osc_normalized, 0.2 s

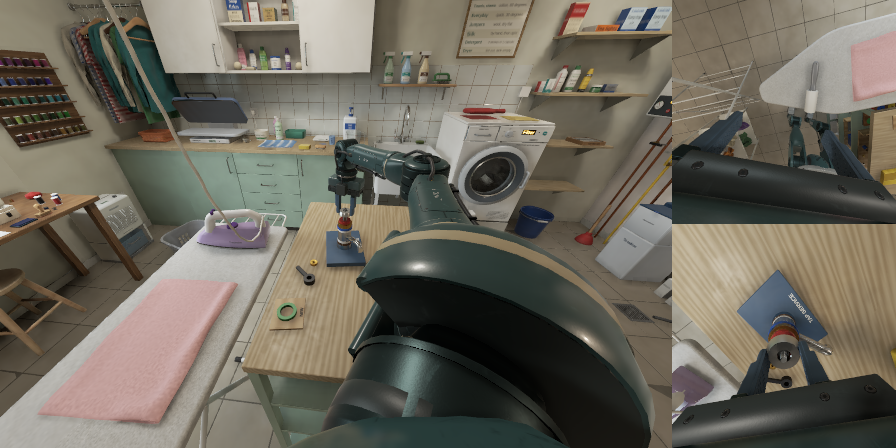R 408 -676 178, 0 0 -100, -99 -11 0, 40. L 436 321 427, 0 0 -100, 0 -100 0, 110. Base. Head -58 33. Camera 76 -76 570, 44 -71 -55, -85 -53 0

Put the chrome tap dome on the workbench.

[-0.013, -0.007, 0.206, -0.003, 0.005, -0.006, 0.37, 0.000, 0.000, 0.000, 0.000, 0.000, 0.000, -1.00, 0.000, 0.000, 0.000, 0.000, 0.000]
